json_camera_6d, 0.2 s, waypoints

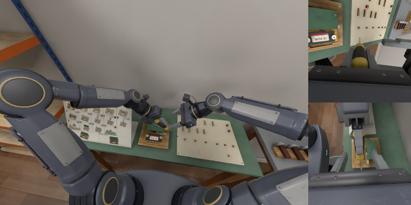R 85 91 572, -70 40 59, 14 -73 66, 62. L 44 115 607, 65 59 49, 75 -37 -55, 29. Base. Camera 1589, 0 -67 -74
{"right": {"position": [0.085, 0.091, 0.572], "rotation": [-0.699, -0.549, -0.458, 0.141, -0.734, 0.664], "gripper": 0.062}, "left": {"position": [0.044, 0.115, 0.607], "rotation": [0.144, -0.723, 0.676, 0.749, -0.366, -0.552], "gripper": 0.029}, "base": [0.000, 0.000, 0.000]}

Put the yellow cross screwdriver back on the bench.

{"right": {"position": [0.085, 0.091, 0.572], "rotation": [-0.699, -0.549, -0.459, 0.142, -0.735, 0.664], "gripper": 0.062}, "left": {"position": [0.044, 0.114, 0.607], "rotation": [0.149, -0.718, 0.680, 0.750, -0.366, -0.551], "gripper": 0.000}, "base": [0.000, 0.000, 0.001]}
